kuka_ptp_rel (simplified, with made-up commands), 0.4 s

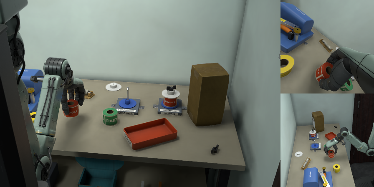R joints 11 1 136 1 -100 -1, 507 -59 985, 0 0 -100, 99 -17 0, 55, tips 20 17 148, 27 91 150, 5 91 150, -16 85 146. Torso joints 683. Base. Camera -583 -326 1668, 87 -2 -50, -1 -100 1

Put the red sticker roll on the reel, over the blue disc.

PTP_REL {A1 6.98, A2 10.39, A3 -6.18, A4 -0.52, A5 -3.91, A6 0.36}
GRIP(40.0)
